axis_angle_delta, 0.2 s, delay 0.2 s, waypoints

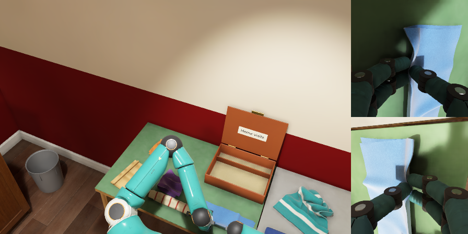R 465 -82 35, 43 18 -88, -83 -31 -47, 0, tips 0 -6 146, 12 6 147, -12 5 147. L 420 44 33, 45 15 -88, 82 31 48, 0, tips 0 8 146, 12 -7 147, -12 -7 147. Base. Camera -217 -385 1336, 53 53 -66, 71 -70 0

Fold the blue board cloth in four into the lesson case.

right position: 0.0 -0.1 0.0; rotation: -0.88 -0.47 -0.03 0.3; gripper: 3.6; thumb: 0.0 -2.0 0.0; index: 0.0 1.9 -0.1; middle: 0.0 2.1 -0.1
left position: 0.0 0.0 0.0; rotation: 0.41 0.73 0.55 0.2; gripper: 3.6; thumb: 0.0 1.8 0.0; index: 0.0 -1.8 0.0; middle: 0.0 -1.9 0.0
base: 0.0 0.0 0.0
